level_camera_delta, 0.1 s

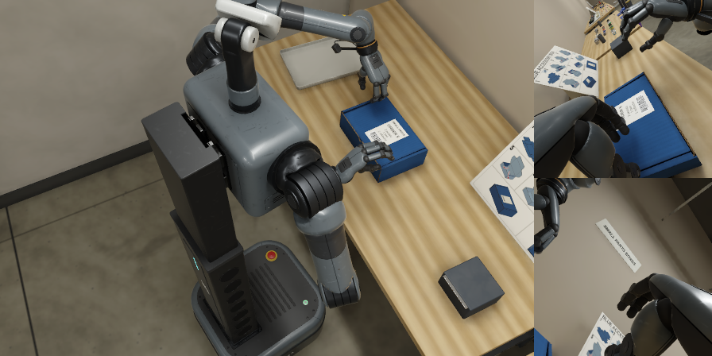R 270 1246 856, 92 36 18, 32 -92 21, 50, tips 17 13 123, 27 80 125, 6 80 124, -16 80 120. L 265 1261 1122, -3 100 5, -57 -6 82, 40, tips 17 -19 123, 26 -76 125, 6 -75 125, -13 -40 67. Base. Camera 2219, -4 84 54, 100 5 0

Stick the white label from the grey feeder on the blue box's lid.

R500500499500500500500t500500500i500500500m500500500r500500500 L469487532494494498501t500500500i500499500m500500500r500500500 B500500500
